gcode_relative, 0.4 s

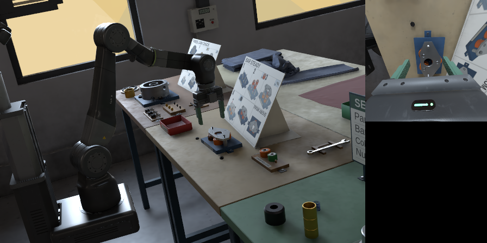R 554 113 108, 0 0 -100, 99 16 0, 88. Base. Camera 116 -1507 697, 18 93 -33, 95 -25 -17

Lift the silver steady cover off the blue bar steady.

G91 G1 X14.7 Y-25.6 Z-15.2 A-0.1 B-0.2 C-3.1 S87.5
